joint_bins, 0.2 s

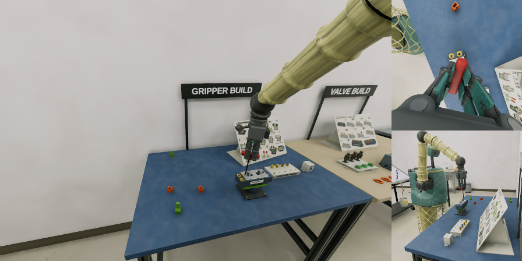R joints 167 6 -1 113 -5 -53 113, 633 -265 233, 1 3 -100, 93 -38 0, 19. Torso joints 524. Base. Camera 143 -3 559, 92 -3 -39, -3 -100 0

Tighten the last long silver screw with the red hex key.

128 128 128 128 128 128 128 0 128 128 128 128
